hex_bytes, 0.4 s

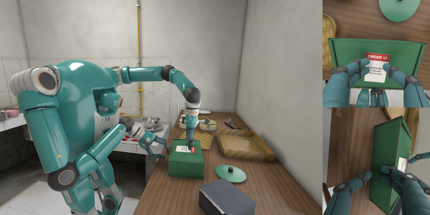R 19 389 704, 76 65 3, 65 -76 4, 19, tips 0 -19 145, 12 17 146, -12 18 147. L 137 335 697, -1 100 0, -16 0 -99, 29, tips 0 24 146, 12 -23 146, -12 -22 146. Base. Camera 436, 0 22 98, 100 0 0

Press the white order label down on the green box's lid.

800800800800800800D708008008008008008008008008008DD809867800800800C33800800800800800800800800800800800800
